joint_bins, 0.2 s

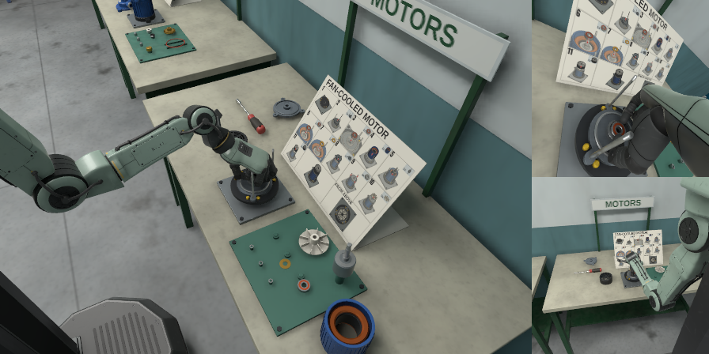R joints -11 10 88 -27 -70 50, 640 28 52, 3 1 -100, 81 -59 2, 13, tips 22 33 129, 24 77 131, 8 54 76, -13 52 67. Torso joints 780. Base. Camera 343 -642 835, 31 62 -72, 89 -45 0

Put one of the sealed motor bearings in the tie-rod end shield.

128 128 128 128 128 128 0 128 126 129 128 131 130 128 128 128 128 128 128 128 128 128 128
